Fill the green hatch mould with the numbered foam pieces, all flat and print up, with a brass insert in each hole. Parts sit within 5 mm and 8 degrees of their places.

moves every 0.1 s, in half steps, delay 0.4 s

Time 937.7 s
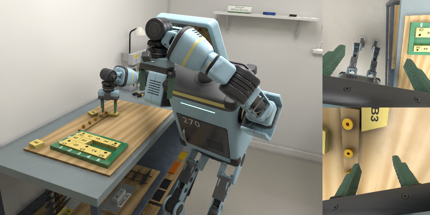C522 R434652604500600500600500492059e487614653 L499576469499600500420499560110e564556446

hold
hold
R500500500
hold
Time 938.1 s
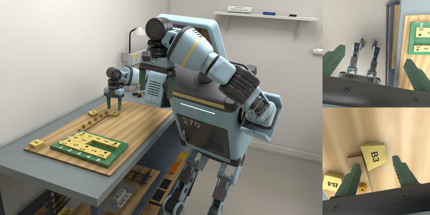C522 R438655620500600500594500467059e503616656 L499575469499600500420499560110e564557447

R500502500500500500497 Le504492496
R500508500500500500496
R501514499
R500518500
R500516500
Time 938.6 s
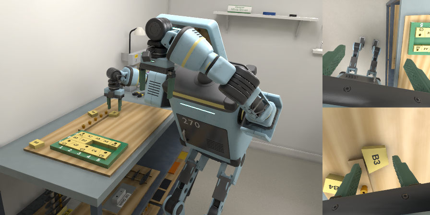C522 R438656620500600500594500467059e504616656 L499575469499600500420499560110e564557447

R500516500
R500514500501500501497
R500512500501500501496
R499508499
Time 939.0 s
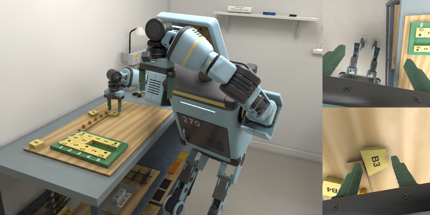C522 R438658620500600500594500467055e504616656 L499575469499600500420499560110e564556446

R500504500500500500497
R500502500
R500500500500500500497
hold
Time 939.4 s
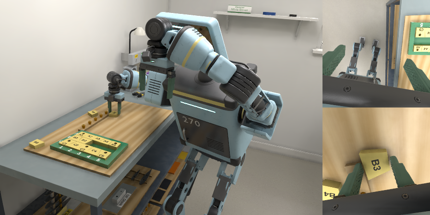C522 R438661620500600501594500467051e505617655 L499575469499600500420499560110e564556446

hold
hold
R500500500500500500497
R500500500500500500496
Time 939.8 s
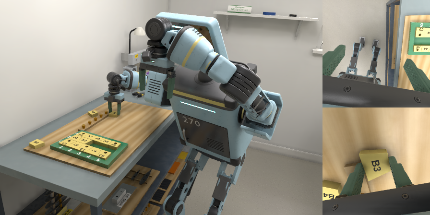C522 R438662620500600501594500467046e505617655 L499575469499600500420499560110e564556446

hold
hold
R500488500
R500476500
R500466497
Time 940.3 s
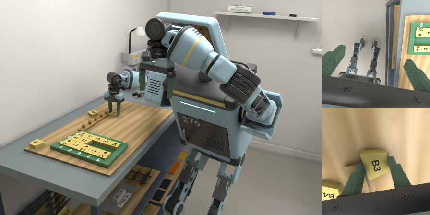C522 R438662620500600500594500467043e505617655 L499575469499600500420499560110e564556446

R500460492499498499500
R499460476499490499500
R495466455500480500500
R492476422500466500500
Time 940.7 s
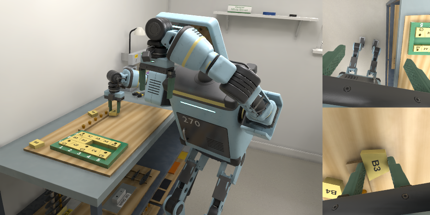C522 R438658620500600500594500467042e505617656 L499575469499600500420499560110e564556446

R490488396500454500500
R489496381500448500500
R489500375500446500500
R488500374500446500500
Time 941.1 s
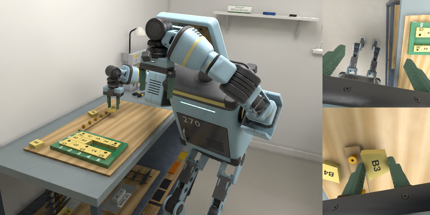C522 R437650613500600500597500477042e500614656 L499575469499600500420499560110e564556446

R488500374500446500500
R488500371499444501500
R488500371497444500500
R489498372499444499500
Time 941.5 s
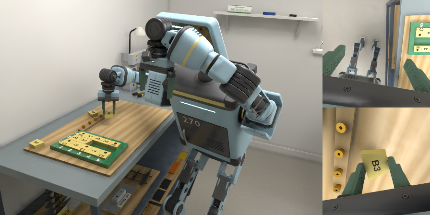C522 R435650587500600501599500516042e478612651 L499575469499600500420499560110e564556446

R488498371500446500500
R488502374499446501500
R489504378499448501500
R490508396499454501500
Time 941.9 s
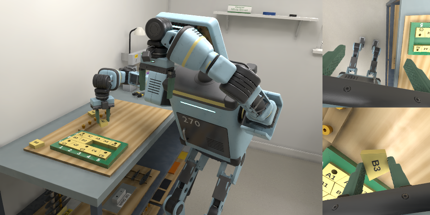C522 R432650559500600500583500555042e453606635 L499575469499600500420499560110e564556446

R492514419499464499500
R496516449499478499500
R498510474499490501500
R497504491499496501500
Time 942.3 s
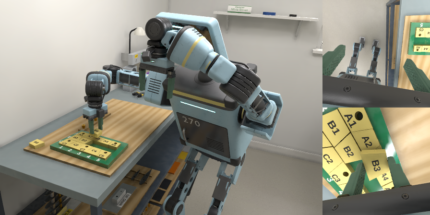C522 R430650535500600501559500581042e435599611 L499575469499600500420499560110e564556446

R499502499
hold
hold
R501508501
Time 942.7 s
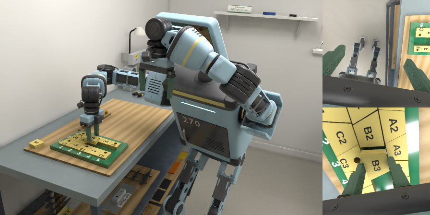C522 R429653522500600500542500591042e430596599 L499575469499600500420499560110e564556446

R501516501
R500520500
R500520500
R496516501
R494510503
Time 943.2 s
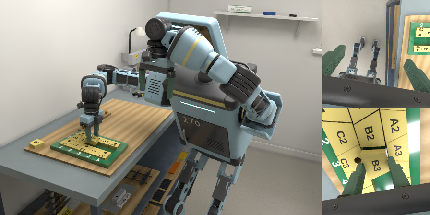C522 R429654522500600500542500591042e430596599 L499575469499600500420499560110e564556446

R494506503
R499504501500500500512
hold
hold
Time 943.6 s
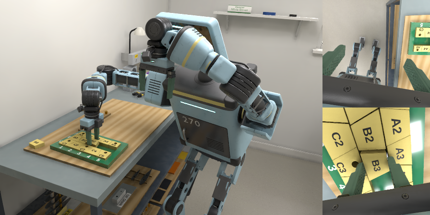C522 R429658523500600500542500591042e430597599 L499575469499600500420499560110e564556446

hold
hold
hold
R500492500
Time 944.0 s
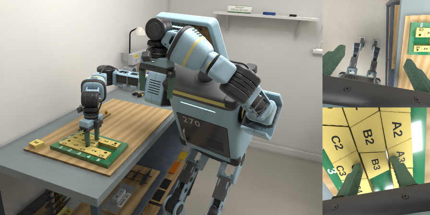C522 R428659523500600500542500591054e430597599 L499575469499600500420499560110e564556446

R500482500
R498476507
R497474517500502500507
R491478539500506500500
R483482566500508500500
R479490591500512500500
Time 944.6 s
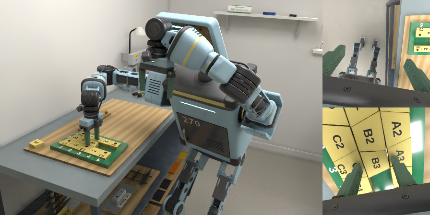C522 R428657523500600500542500591054e430596599 L499575469499600500420499560110e564556446

R476496608500514500500
R473500617500514500500
R472502618500516500500
R473500617501516499500
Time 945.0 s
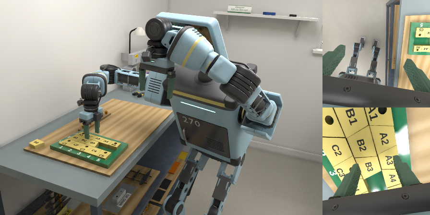C522 R426652531500600500546500589061e433597608 L499575469499600500420499560110e564556446

R474500618501514499500
R473500617500514500500e568526557
R472500618501516501500e564522547
R472500618501516501500e560516540
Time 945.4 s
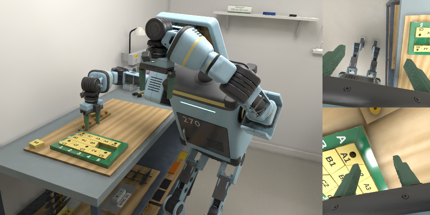C522 R420652556500600499555501583061e446605628 L499575469499600500420499560110e564556446

R473502617500516500500
R473504617500514500500
R473504611501514501500
R478510596503512500500
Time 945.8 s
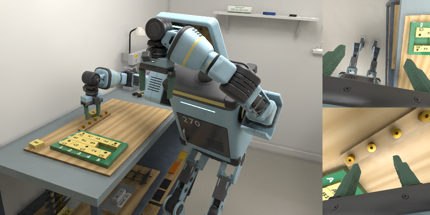C522 R415652581500600500564500577061e461612641 L499575469499600500420499560110e564556446

R483516575501510499500
R489516546500506500500
R494514522501504501500
R496508507
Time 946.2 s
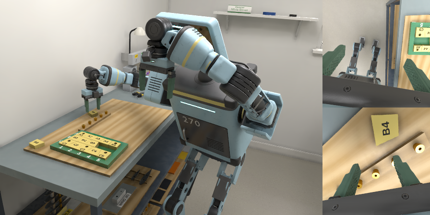C522 R409652607500600499573501569061e472615647 L499575469499600500420499560110e564556446

R499502501
hold
hold
R500510500500500500497
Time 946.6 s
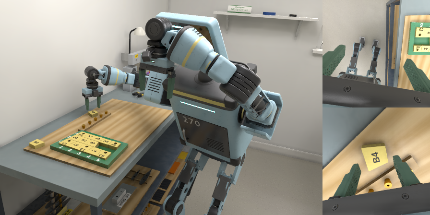C522 R407655618500600500576500565061e475616648 L499575469499600500420499560110e564556446

R500522497
R499526499500500500496
R499522499
R500518500500500500497
R500512500
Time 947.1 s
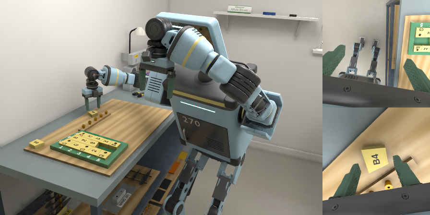C522 R406656618500600500576500565060e475616648 L499575469499600500420499560110e564556446

R500506500500500500497
R500502500
R500500500500500500497
hold
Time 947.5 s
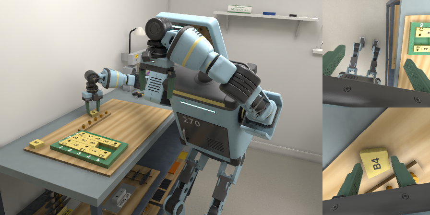C522 R406661618500600500576500565053e475617648 L499575469499600500420499560110e564556446

R500500500500500500497
hold
hold
hold
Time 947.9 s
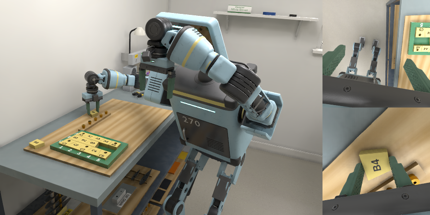C522 R406662618500600500576500565047e475617648 L499575469499600500420499560110e564556446

hold
R500500500500500500497
R500500500500500500496
R500500500500500500509
R500500500500500500497
hold
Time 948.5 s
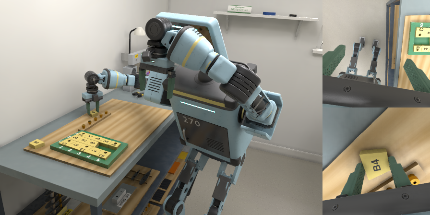C522 R406662618500600500576500565045e475617648 L499575469499600500420499560110e564556446

hold
R500500500500500500496
R500500500500500500509
R500500500500500500497
R500500500500500500509
hold
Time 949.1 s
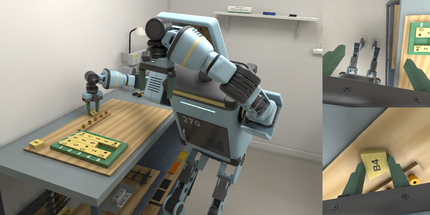C522 R406662618500600500576500565041e475617648 L499575469499600500420499560110e564556446

R500494500
R500482500
R500470500
R501462499
R505460487500510500500e496484501
R509462472500522500500e493476501
R515470449500538500500e487474498
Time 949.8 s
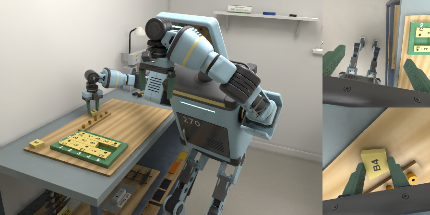C522 R406659618500600500576500565041e475617648 L499575469499600500420499560110e564556446

R523482426499556499500
R529492412499568499500
R531498405501574499500
R532500403501578499500
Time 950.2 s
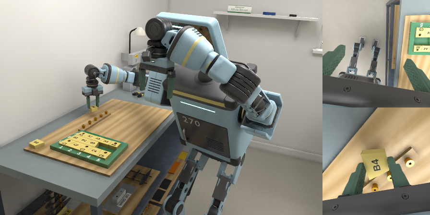C522 R408651614500600500583500556041e474614648 L499575469499600500420499560110e564556446

R532500403500578500500
R534500402500578500500
R534500402499576499500
R531500402497576500500
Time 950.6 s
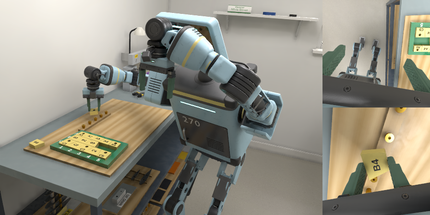C522 R414650595500600501600500508041e469612646 L499575469499600500420499560110e564556446

R531500405500578500500
R532500403500578500500
R532500403500578500500
R531500402500578500500
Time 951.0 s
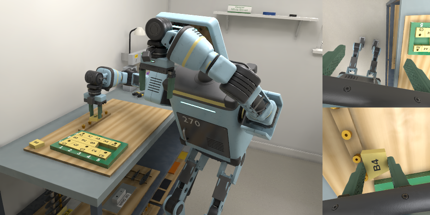C522 R420650576500600500591500459041e459610640 L499575469499600500420499560110e564556446

R532500400500578500500
R534500399500580500500
R532500400500580500500
R532504403500578500500
